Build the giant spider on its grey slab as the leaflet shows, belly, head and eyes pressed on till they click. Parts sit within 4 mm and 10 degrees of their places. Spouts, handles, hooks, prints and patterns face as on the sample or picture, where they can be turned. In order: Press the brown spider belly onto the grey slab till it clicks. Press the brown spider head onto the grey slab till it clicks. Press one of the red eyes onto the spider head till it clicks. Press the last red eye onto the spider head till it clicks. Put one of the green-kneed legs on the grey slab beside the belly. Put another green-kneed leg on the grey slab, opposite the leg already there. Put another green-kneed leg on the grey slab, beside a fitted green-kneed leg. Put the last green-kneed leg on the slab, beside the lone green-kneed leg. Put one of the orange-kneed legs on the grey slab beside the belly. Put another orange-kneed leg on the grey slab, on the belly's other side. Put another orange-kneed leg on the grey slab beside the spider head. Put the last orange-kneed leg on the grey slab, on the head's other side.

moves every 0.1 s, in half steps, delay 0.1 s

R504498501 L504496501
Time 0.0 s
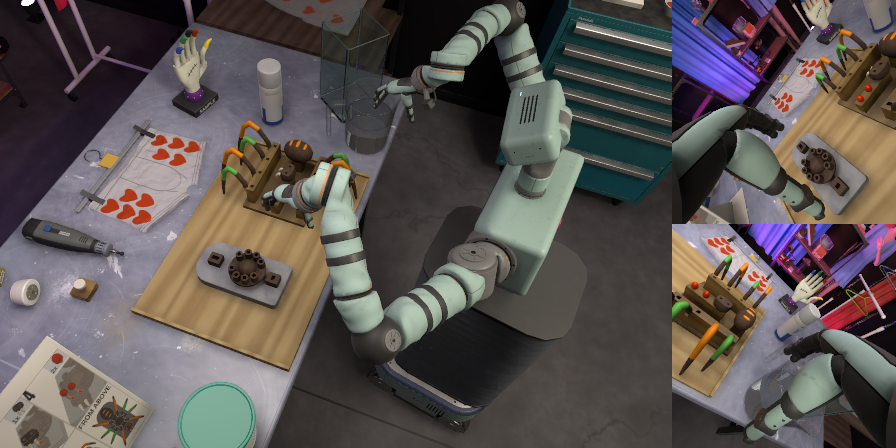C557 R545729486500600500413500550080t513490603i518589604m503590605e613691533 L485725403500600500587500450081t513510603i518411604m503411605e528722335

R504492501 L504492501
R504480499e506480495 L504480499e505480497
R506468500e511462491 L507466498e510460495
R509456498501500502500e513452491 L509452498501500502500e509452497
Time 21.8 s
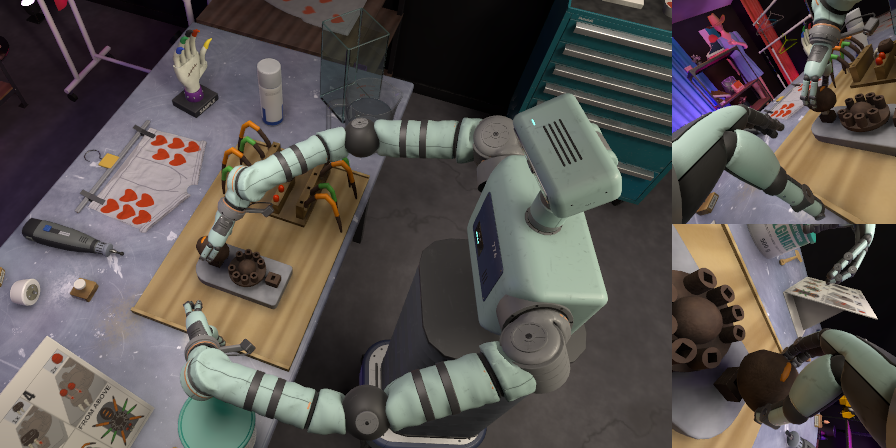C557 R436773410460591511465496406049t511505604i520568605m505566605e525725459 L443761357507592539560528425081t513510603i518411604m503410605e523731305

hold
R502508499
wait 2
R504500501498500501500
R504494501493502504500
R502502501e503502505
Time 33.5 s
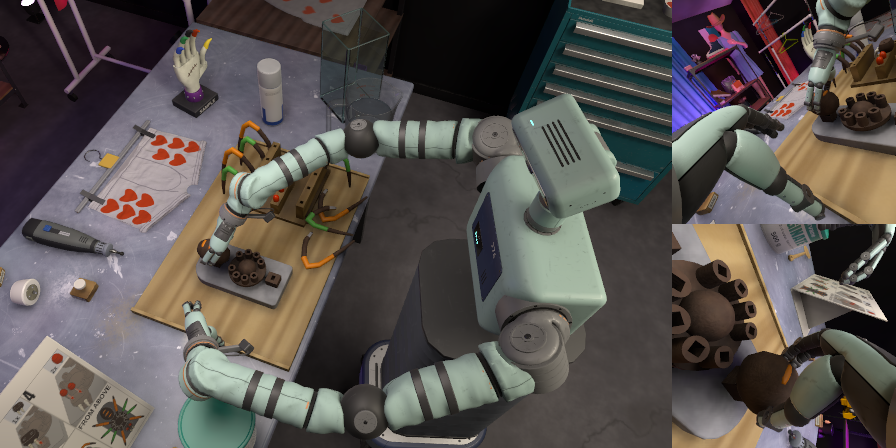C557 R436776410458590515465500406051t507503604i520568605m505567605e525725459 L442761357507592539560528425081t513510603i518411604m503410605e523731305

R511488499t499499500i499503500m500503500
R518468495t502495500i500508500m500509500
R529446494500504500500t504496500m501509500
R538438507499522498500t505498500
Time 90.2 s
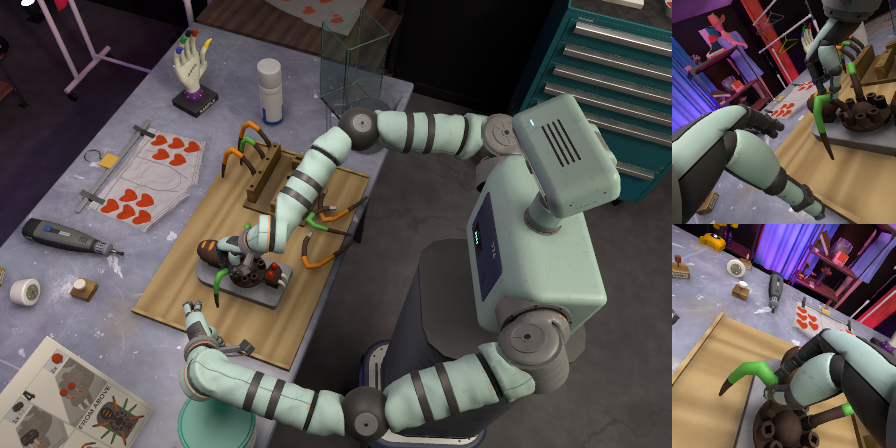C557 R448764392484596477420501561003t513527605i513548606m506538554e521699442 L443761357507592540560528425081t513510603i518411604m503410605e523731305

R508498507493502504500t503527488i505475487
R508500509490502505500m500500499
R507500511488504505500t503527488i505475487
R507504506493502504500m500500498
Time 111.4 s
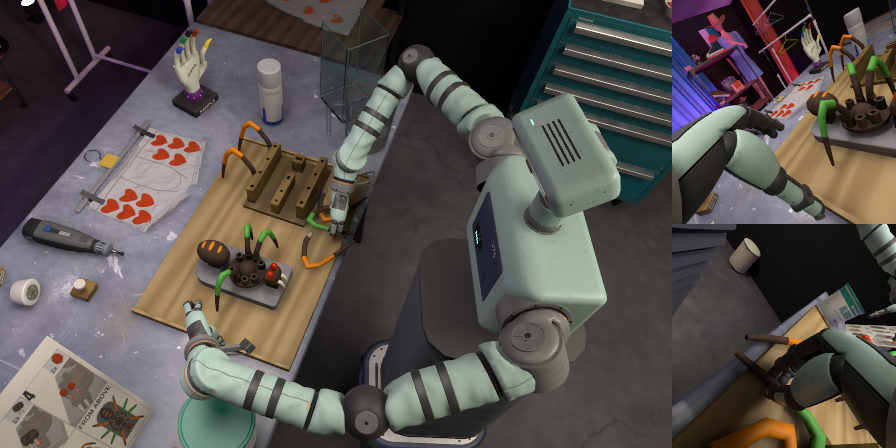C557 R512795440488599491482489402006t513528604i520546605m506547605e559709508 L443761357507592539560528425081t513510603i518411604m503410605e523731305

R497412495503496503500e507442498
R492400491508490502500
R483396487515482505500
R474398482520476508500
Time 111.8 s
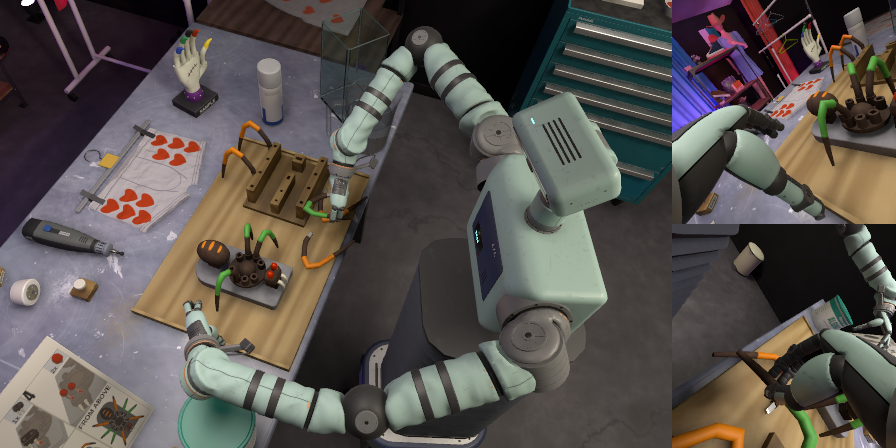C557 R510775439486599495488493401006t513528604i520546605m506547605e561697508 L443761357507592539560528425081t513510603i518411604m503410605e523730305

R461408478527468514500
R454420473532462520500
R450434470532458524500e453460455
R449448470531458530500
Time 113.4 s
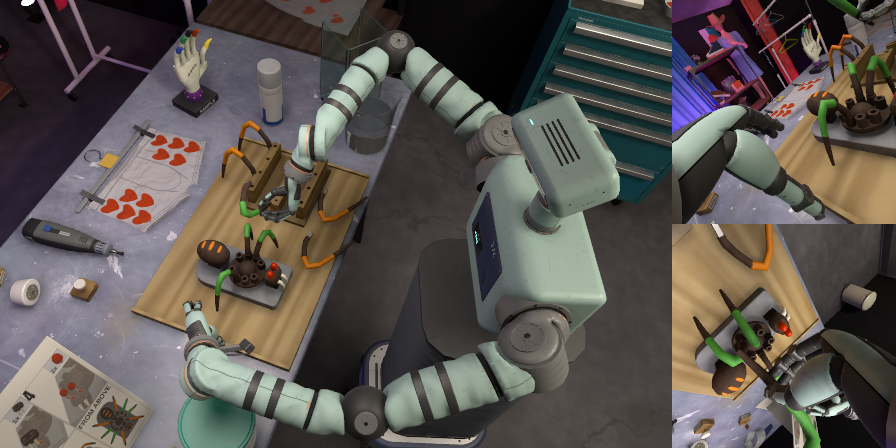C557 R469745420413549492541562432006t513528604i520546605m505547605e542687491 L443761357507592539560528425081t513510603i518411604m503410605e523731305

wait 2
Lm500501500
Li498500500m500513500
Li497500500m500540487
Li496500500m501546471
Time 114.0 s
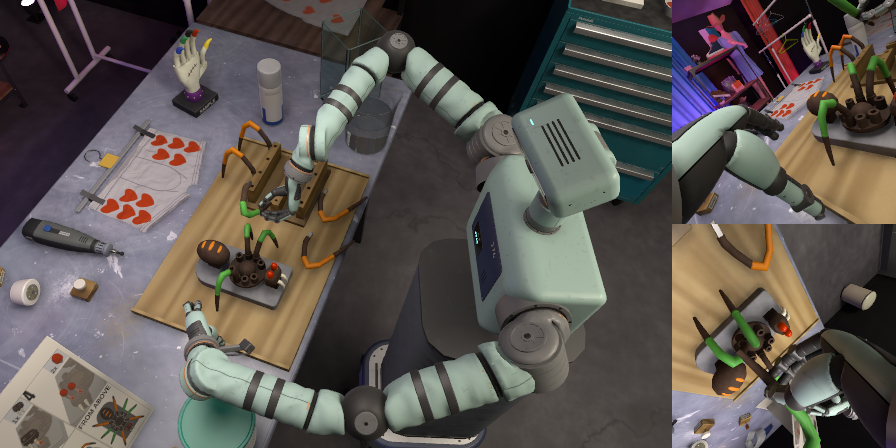C557 R469745420413549492540561432006t513528604i520546605m505547605e542687491 L443761357507592539560528425081t513510603i517411604m503420605e523731305

Li497500500m502534461
Lm502515470
Lm501504485
hold
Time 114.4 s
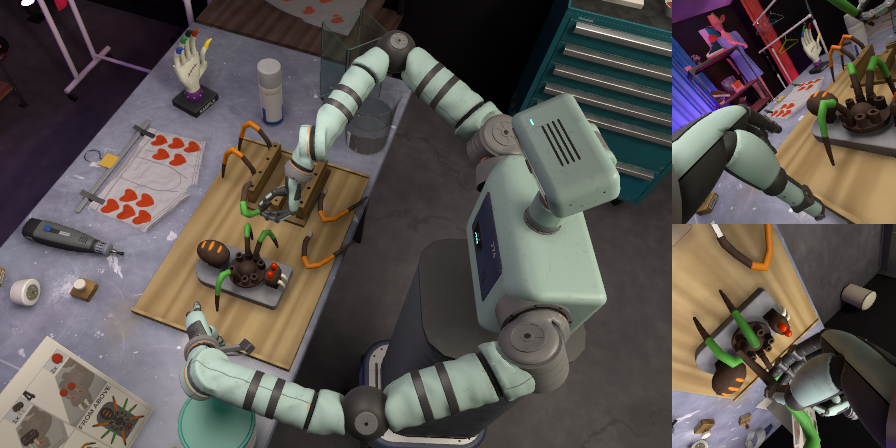C557 R469745420413549492540561432006t513528604i520546605m505547605e542687491 L443761357507592539560528425062t513510603i513411604m505462567e523731305

hold
L503472490
L502448486499496498500t500498501i500502501
L507438506493484488500t500492501i500508501
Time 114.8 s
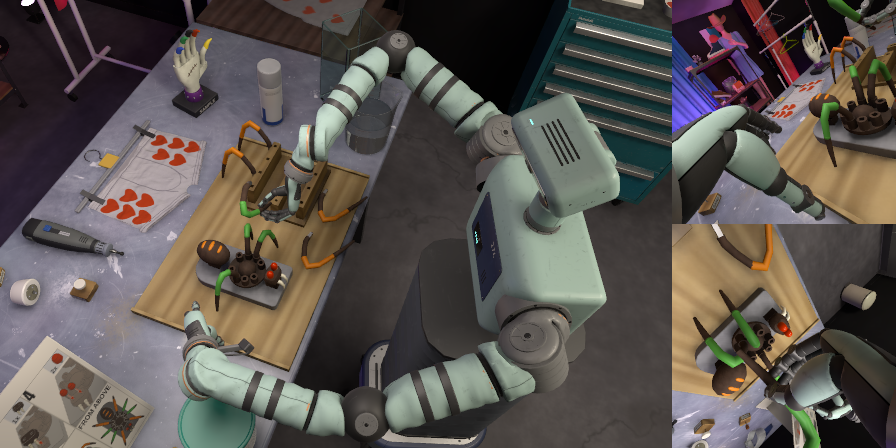C557 R469745420413549492540561432006t513528604i520546605m505547605e542687491 L443759356507592540560528425061t513511603i513411604m505463563e523730304

L511436533489472476500t500488501i500511501
L515442553488464469500t500489501i500512501
L516450565491460466500t500491500i499512500
L517452570495460463500t500495499i499512500
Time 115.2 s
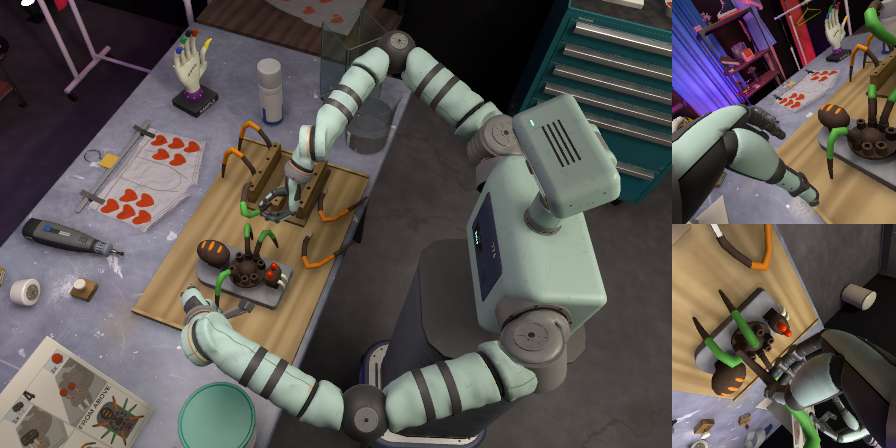C557 R469745420413549492540561432006t513528604i520546605m505547605e542687491 L445745363516592535579509440042t513498606i513424606m505463563e522721303

L517452568497460461500t500497498i500511499
L517452568503460461500t500492499i500512500
L519452568510460461500t500490500i500505500
L521452569513460462500t500489500i500504500
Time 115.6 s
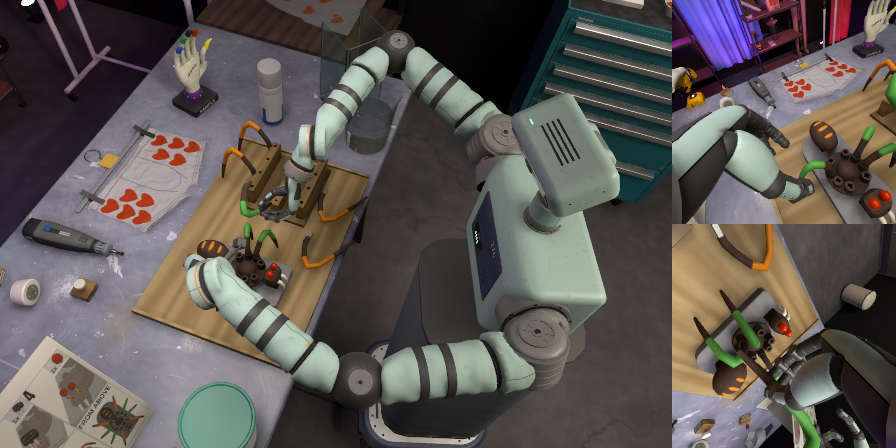C557 R469745420413549492540561432006t513528604i520546605m505547605e542687491 L448735380531585543593483467027t513491604i513439605m505463563e518710312

L520452571517460465500t500489500i500503500
L522450571520462468500t500494499i501510498m500500499
L523454570523466471500t499500500i500502500m499500500
L522474559520474481500t500499500m499500500
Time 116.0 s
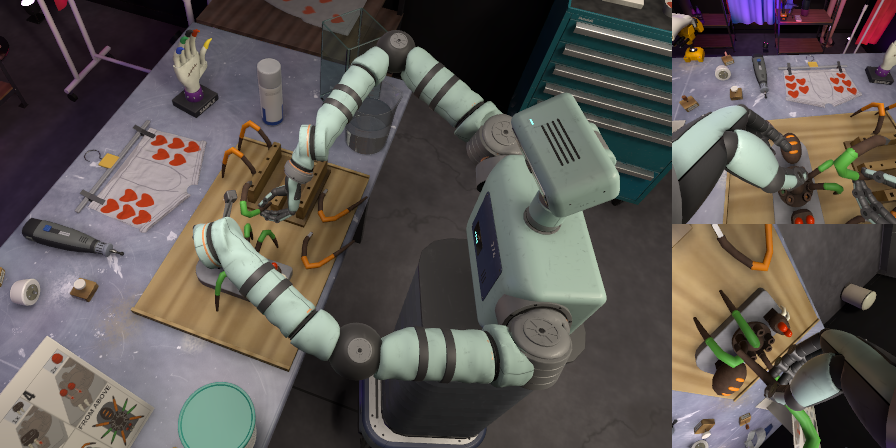C557 R469745420413549492540561432006t513528604i520546605m505547605e542687491 L452725394536571560592463488015t513480604i513444605m505463562e517703322

L520492544514484489500t501487497i501510497m500500499
L514500523t500499500i500499500m501500500
Lt500496499i500503499
Lt499504502i499494502m500500501
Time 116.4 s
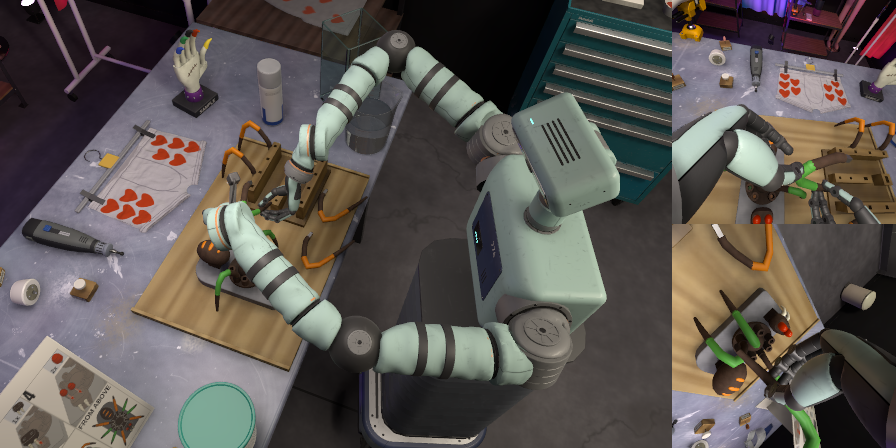C557 R469745420413549492540561432006t513528604i520546605m505547605e542687491 L455722405534560572589455496008t513475603i513448604m505463562e517703325

Lt500502501
hold
Lt500501500i500498500
L505502504
L510510516
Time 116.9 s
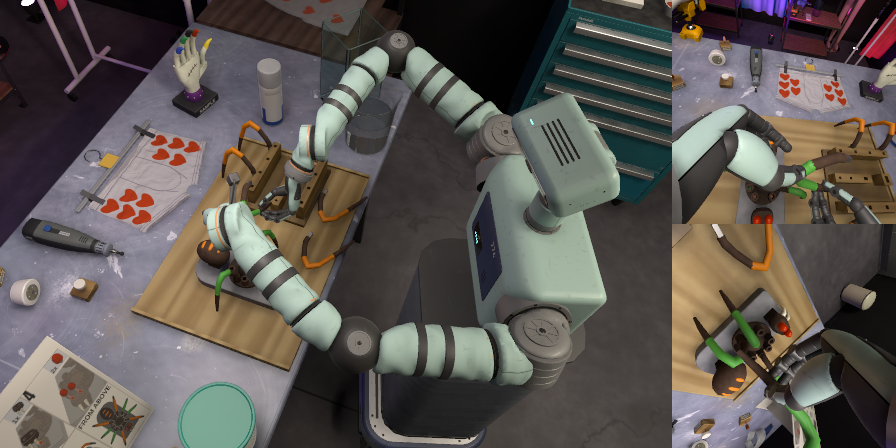C557 R469745420413549492540561432006t513528604i520546605m505547605e542687491 L455722405534560572589455496012t513478605i513444605m505463563e517703325

L513516521
L514516523
L515514521t500495500i500505500e501504511
L514514517e499502510
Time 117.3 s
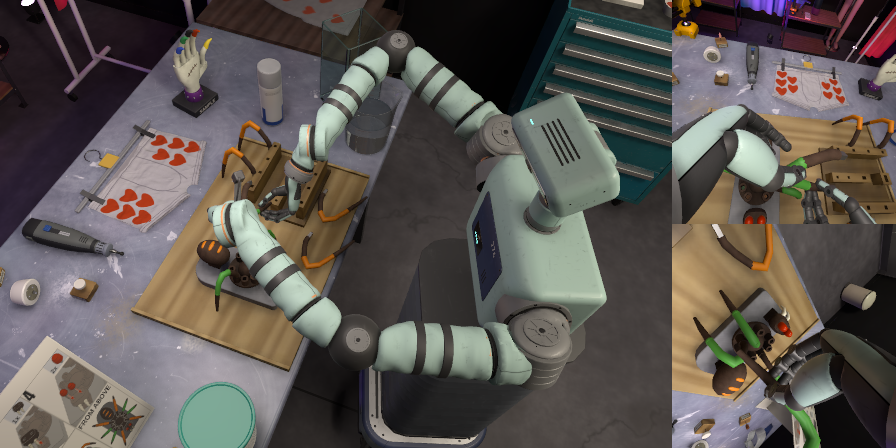C557 R469745420413549492540561432006t513528604i520546605m505547605e542687491 L457726410534560572589455496013t513478604i513443605m505463563e517705327

L509508511t500495500i500505500
Lt500495500i501505500
Lt500496500i501505500
Lt500499500i500503500
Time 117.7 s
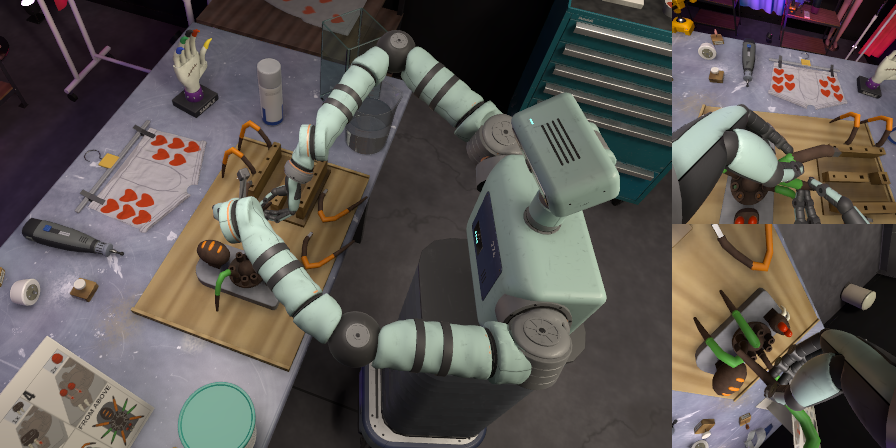C557 R469745420413549492540561432006t513528604i520546605m505547605e542687491 L458728413534560572589455496004t513473605i513449606m505463563e517705328

Lt500496498i500504498m500500499
Lt501493497i501507497m500500497
Li501506498
Lt500492498i501507498m500500497
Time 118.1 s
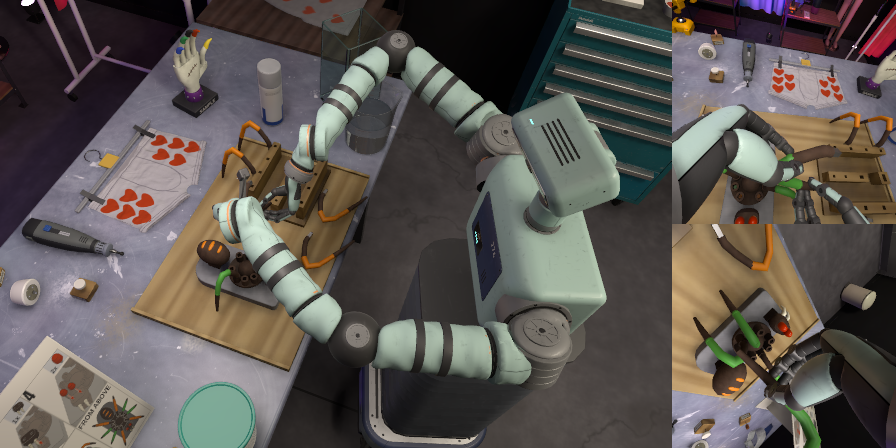C557 R469745420413549492540561432006t513528604i520546605m505547605e542687491 L458728413534560572589455496003t513472604i513451605m505463561e517705328

Lm500500497
Rt500505499i499498500m500497499
Rt499500500i500499500m500499500 Lm500500497
Rt500499500i500501500m500501500
Rt500499500i500502500m500502500
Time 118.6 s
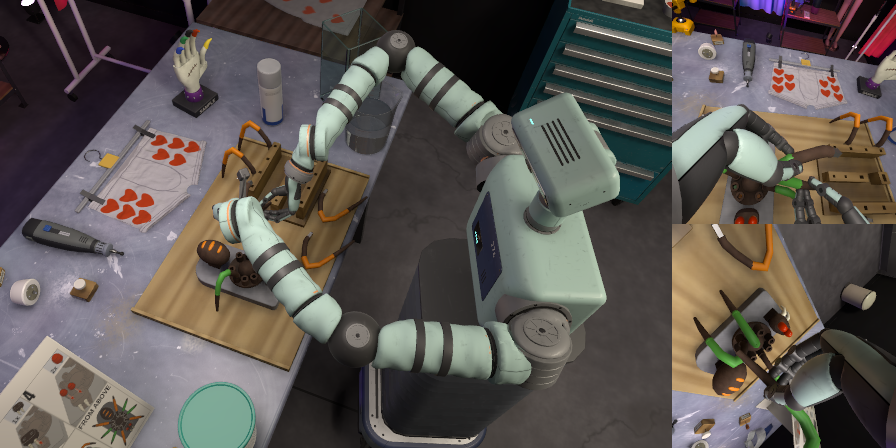C557 R469745420413549492540561432008t513526605i520547605m505547606e542687491 L458728413534560572589455496002t513471604i513450605m505463557e517705328

Rt500498500i500503500m500503500 Lt501493498m500500498
Rt500498500i500503500m500503500
Rt500493500i500509500m500510500
Rt500489500i500513500m500513500
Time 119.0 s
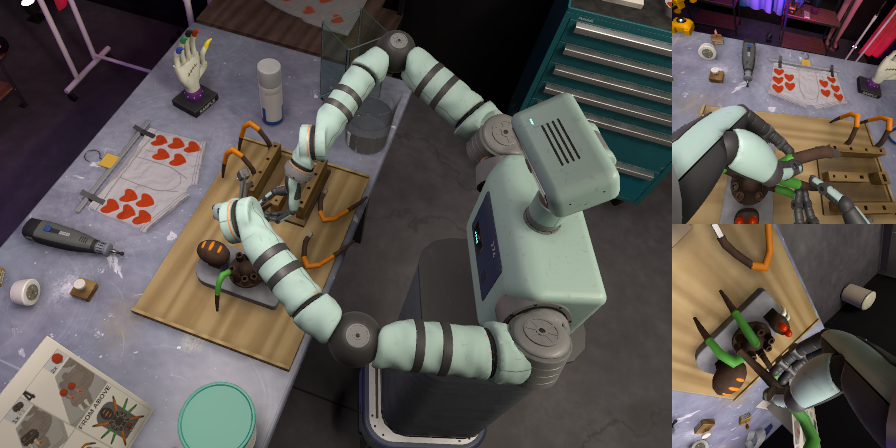C557 R469745420413549492540561432014t513524605i520550605m505551605e542687491 L458728413534560572589455496002t513471604i513450605m505463555e517705328

Rt500492500i500511500
hold
hold
Ri500501500
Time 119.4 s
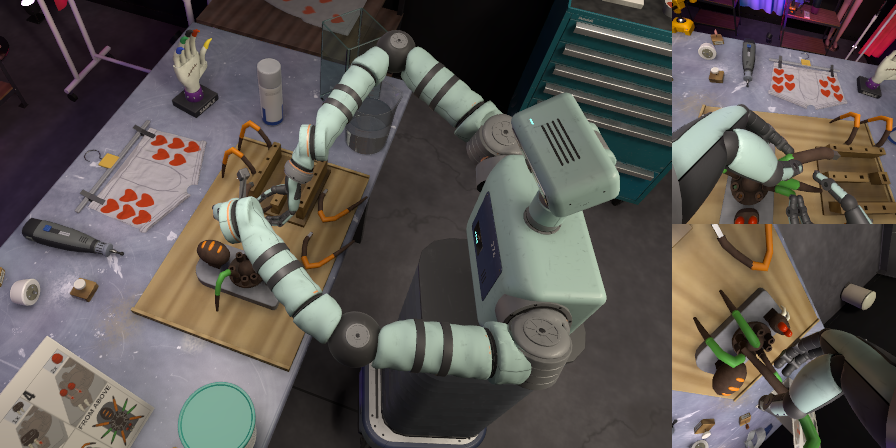C557 R469745420413549492540561432034t513516605i520562605m505562606e542687491 L458728413534560572589455496002t513471604i513450605m505463554e517705328

hold
hold
hold
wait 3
Re496516501
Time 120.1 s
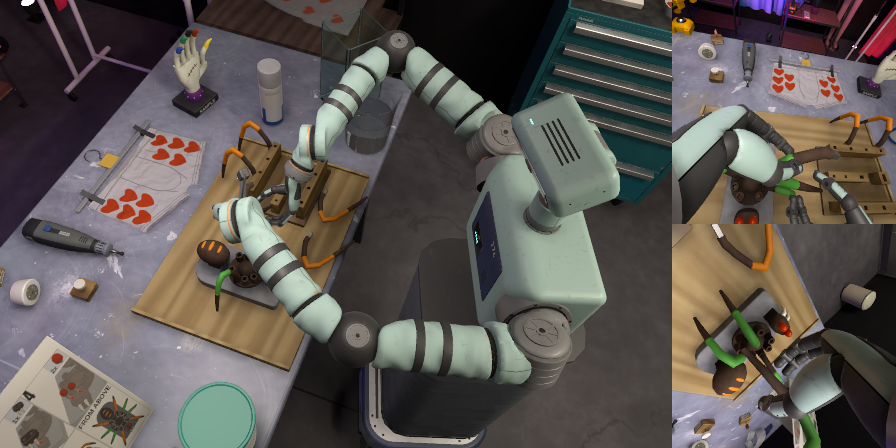C557 R469745420413549492540561432035t513515605i520563605m505563606e542687491 L458728413534560572589455496002t513471604i513450605m505463554e517705328

Re496534507
Re497550511
Re495556509
Re498554508 Le501500502
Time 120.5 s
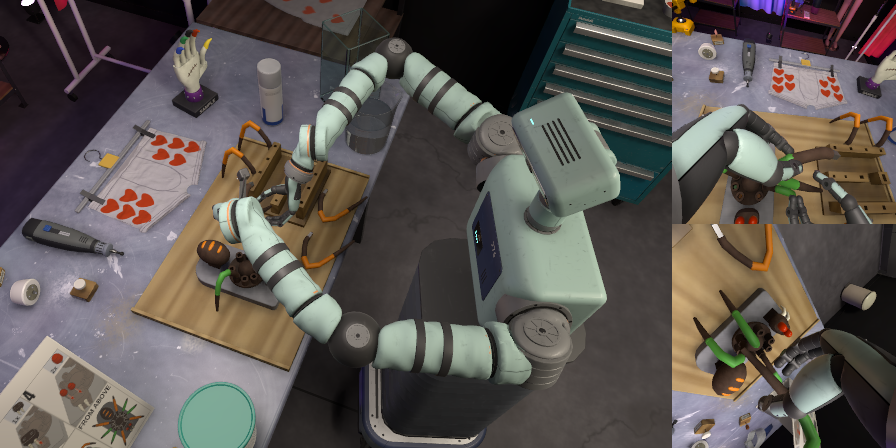C557 R469745420413549492541561432035t513515605i520563605m505563606e542694493 L458728413534560572589455496002t513471604i513450605m505463554e517705328

R518490497500502500500e503534509
R542476498
R551472490501518496500
R547482477501540490500
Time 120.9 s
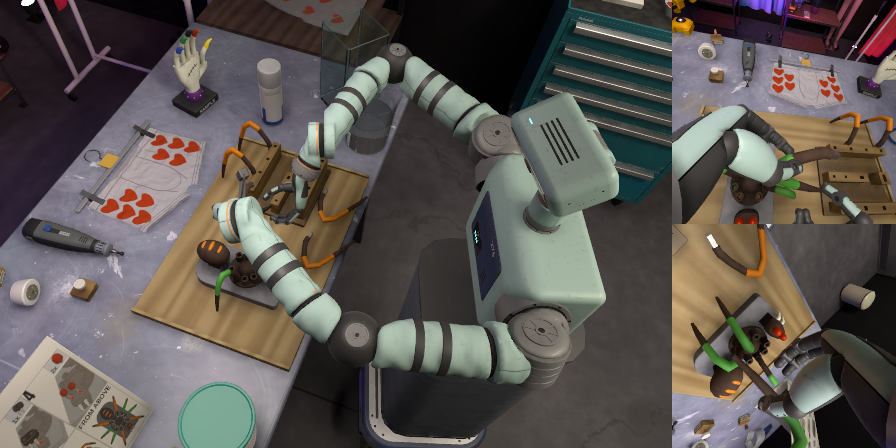C557 R474742421413549495539561431035t513515605i520563605m505563606e543700496 L458728413534560572589455496002t513471604i513450605m505463554e517705328

R534492464500552485500
R520500462499556483500
R515504463497556482500 L501498496
R515504465494556484500
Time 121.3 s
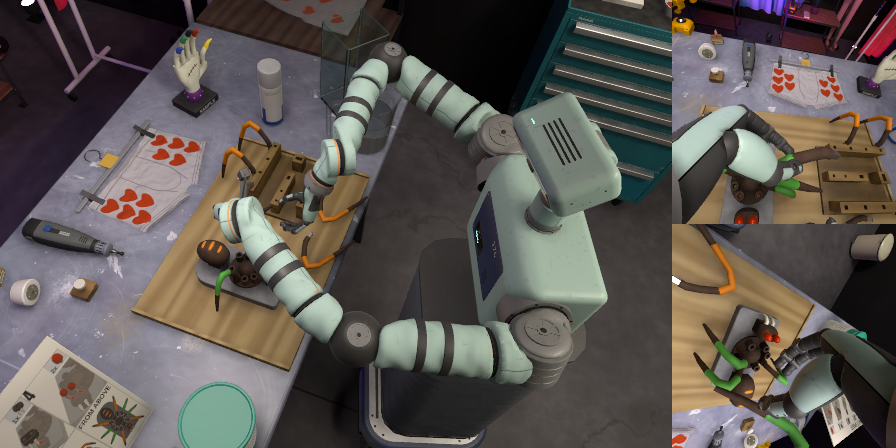C557 R481742415424559527516558420035t513515605i520563605m505563606e538693488 L458728413534560572589455496002t513471604i513450605m505463554e517705328

R514502467491558487500
R516502469489558486500
R516502469489556488500
R514502469488556490500
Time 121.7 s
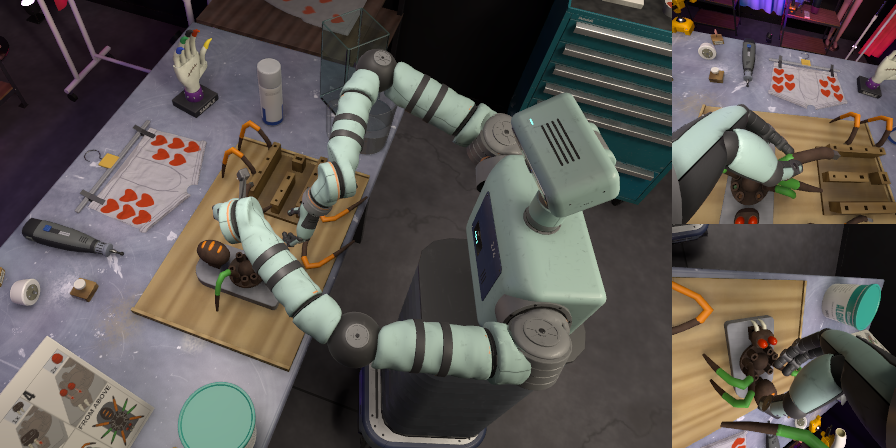C557 R484743409445567550489553416035t513515605i520563605m505563606e531688475 L458728413534560572589455496002t513471604i513450605m505463554e517705328

R513502471486556492500
R513502471483556493500
R512502472483556495500
R512504474484556497500
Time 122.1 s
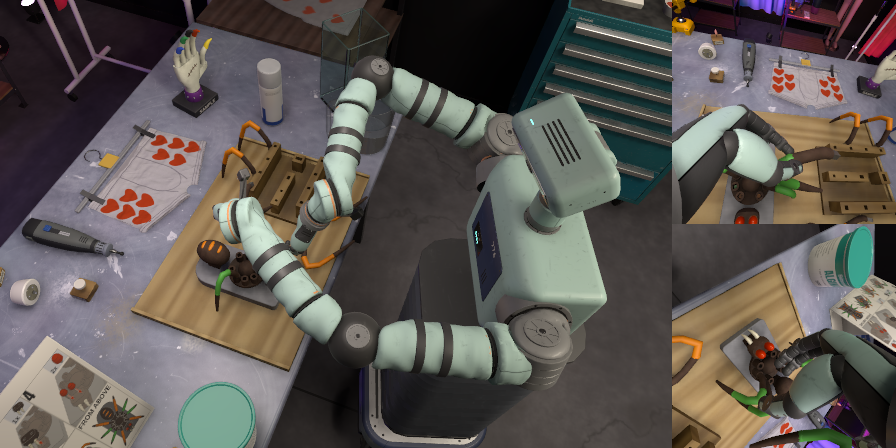C557 R488745402478577560454546424035t513515605i520563605m505563606e527683463 L458728413534560572589455496002t513471604i513450605m505463554e517705328

R514504475484556499500
R514502475483556501500
R514502475484556504500 Lt502493498
R514502475484556506500
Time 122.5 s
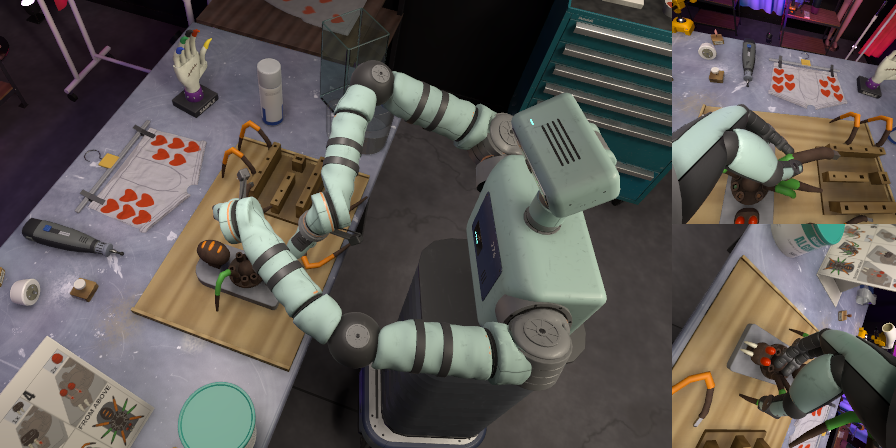C557 R491747397504584554425538446035t513515605i520563605m505563606e527679455 L458728413534560572589455496002t513471604i513450605m505463554e517705328

R516504476485556508500
R515504477487556509500
R515502477486556511500
R515502477488556513500
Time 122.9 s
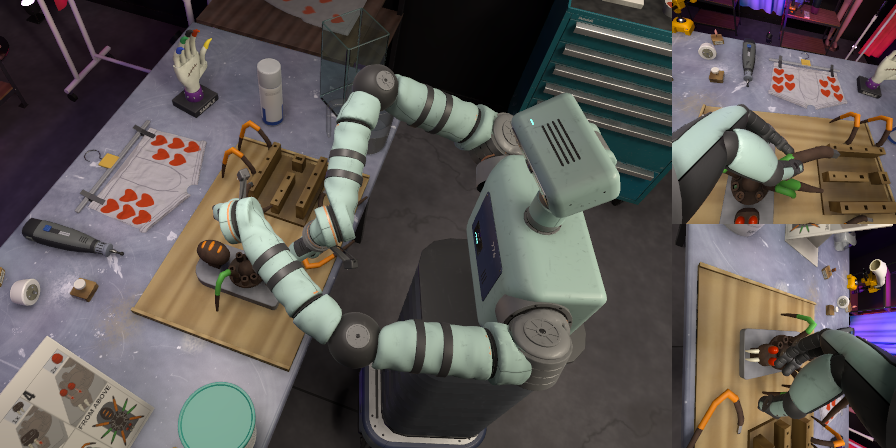C557 R494748391519590539406529480035t513515605i520563605m505563606e527675447 L458728413534560572589455496002t513471604i513450605m505463554e517705328

R517504478490556514500
R518504476492556514500
R518502476493556515500
R517502478495556515500
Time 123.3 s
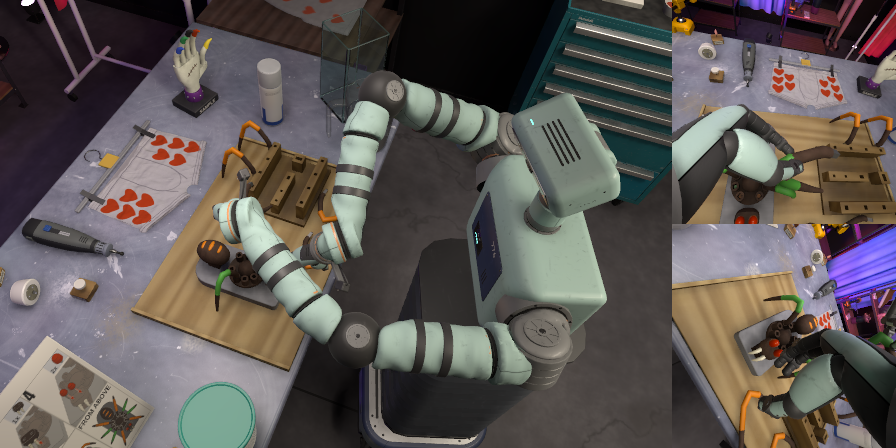C557 R498750385523595523404519520035t513515605i520563605m505563606e530670436 L458728413534560572589455496002t513471604i513450605m505463554e517705328

R517504478497556516500
R518504476499554516500
R515502479500546515500
R513500485501536511500e510506461
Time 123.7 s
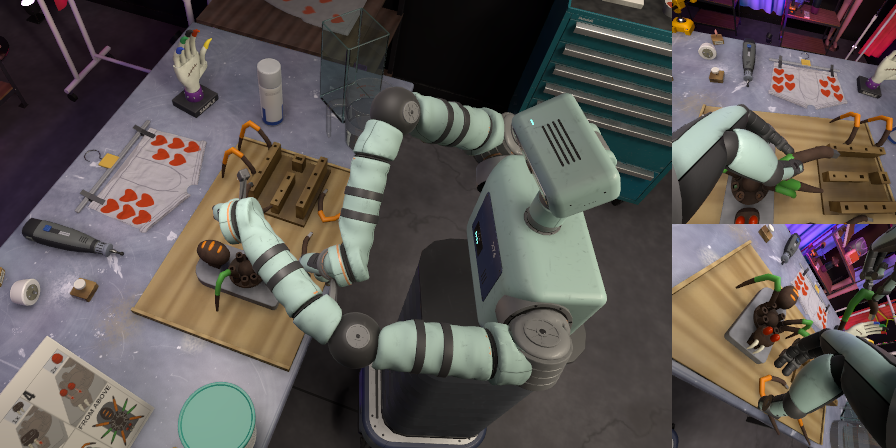C557 R501751380519597512419509558035t513515605i520563605m505563606e534667422 L458728412534560572589455496002t513471604i513450605m505463554e517705328

R508500494500522506500e501510482
R504500499e497508495
hold
hold
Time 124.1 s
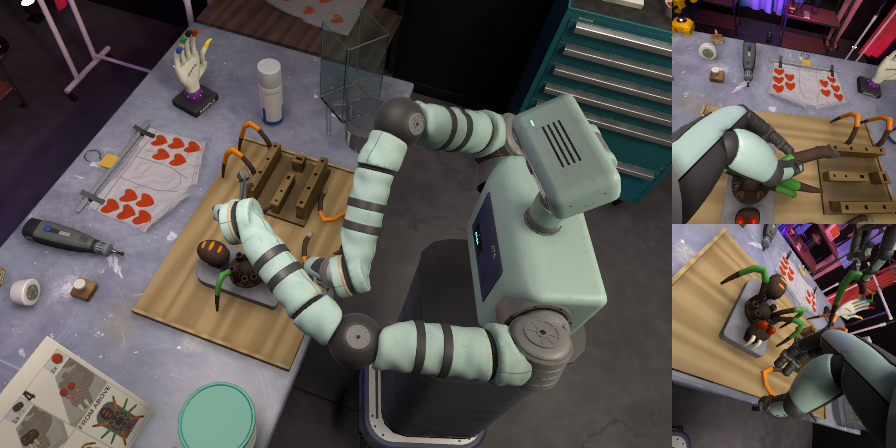C557 R502752378516598510427505568035t513515605i520563605m505563606e536667417 L458728412534560572589455496002t513471604i513450605m505463554e517705328

hold
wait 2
R504496501
hold
hold
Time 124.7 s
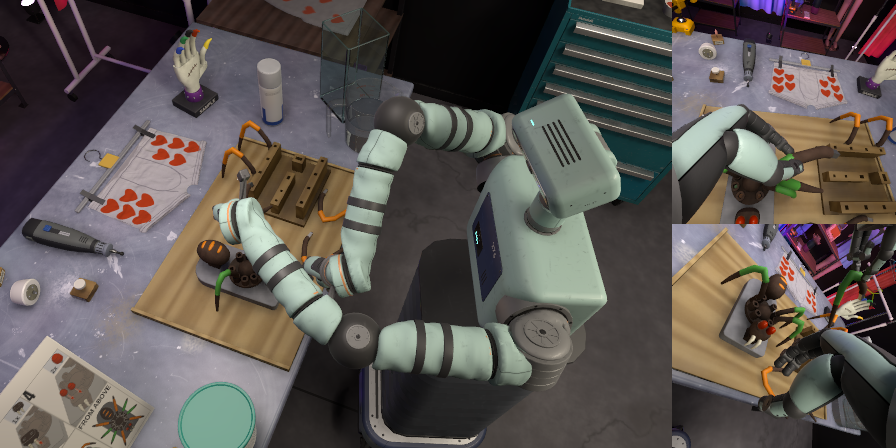C557 R502752378516598510427506568035t513515605i520563605m505563606e536667417 L458728412534560572589455496002t513471604i513450605m505463554e517705328

hold
Le502494501
Le503476497
R504498501 Le500464500
Re498506501 Le504464501
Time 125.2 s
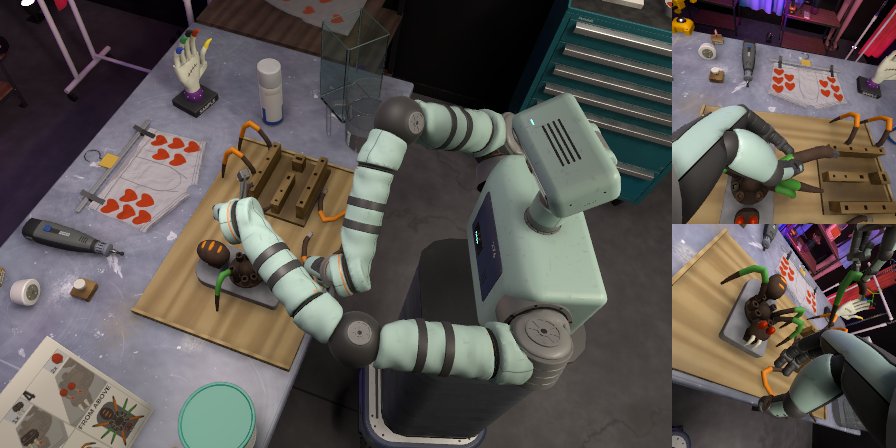C557 R502752378516598510427506568035t513515605i520563605m505563606e536667417 L458728413534560572589455496002t513471604i513450605m505463554e517702327

L502494501e504464507
L502470501e506466508
L504452499498500501500e505468512
L504462487479502502500e509466526
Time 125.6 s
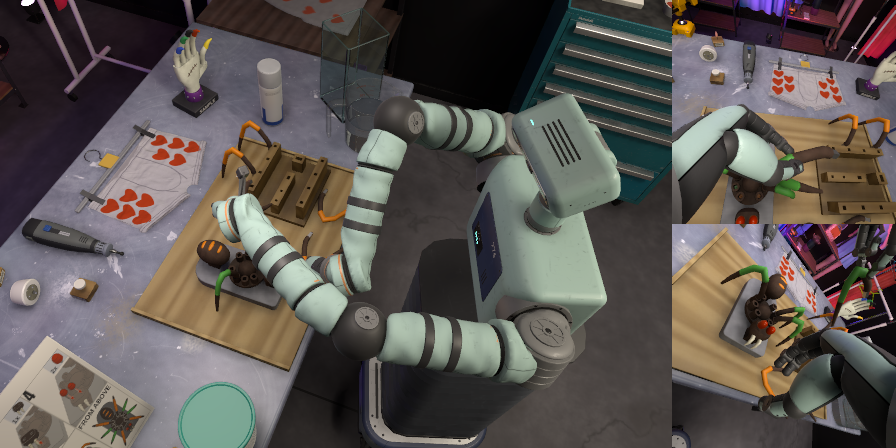C557 R502752378516598510427506568035t513515605i520563605m505563606e536667417 L458725412534561572589455496002t513471604i513451605m505463554e518694327

L502482473457502506500
L501504469447504509500
L501520469446508513500
L501530469445510517500
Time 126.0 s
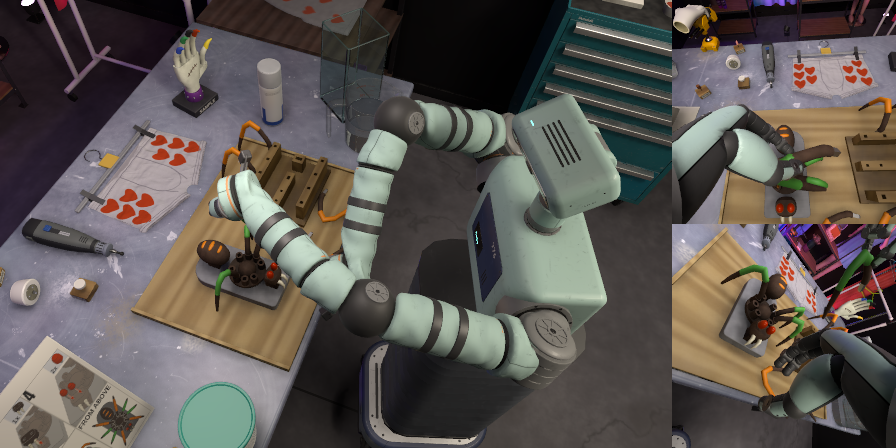C557 R502752378516598510427506568035t513515605i520563605m505563606e536667417 L458724406532581549591460507002t514471604i513451605m505463554e520686334

L501536469446512521500
L501542469447514522500
L504548468449516522500
L505558470453518525500
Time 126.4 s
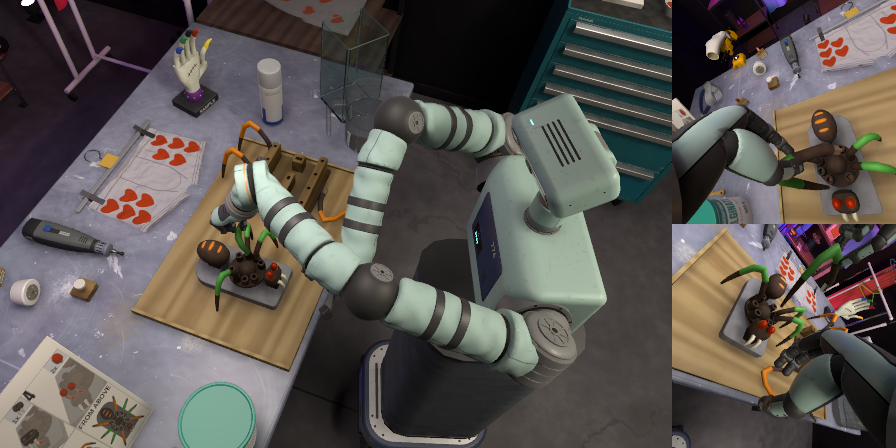C557 R502752378516598510427506568035t513515605i520563605m505563606e536667417 L457733397521597509597478510002t514471604i513451605m505463554e522684340

L504568474457520525500t500493498e502506507
L504572480467518519500e503504518
L503548489482510511500e504502516
hold
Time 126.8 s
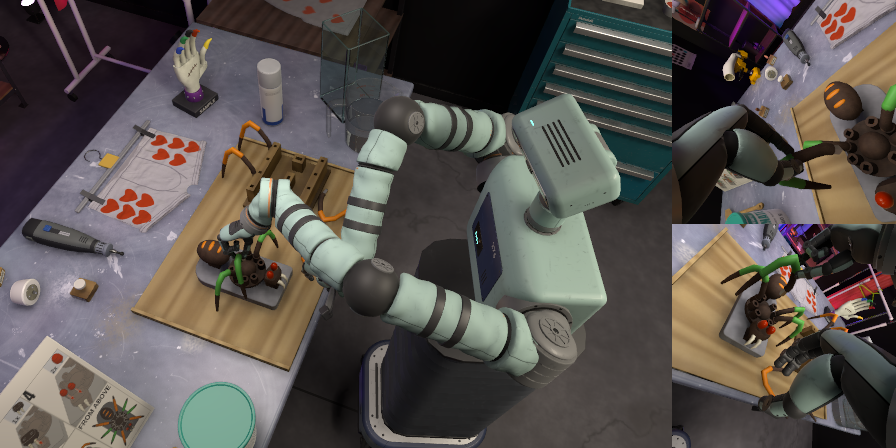C557 R502752378516598510427506568035t513515605i520563605m505563606e536667417 L457749391505598479600495501002t513471604i513451605m505463554e522685342

hold
hold
hold
R511494518503490503500
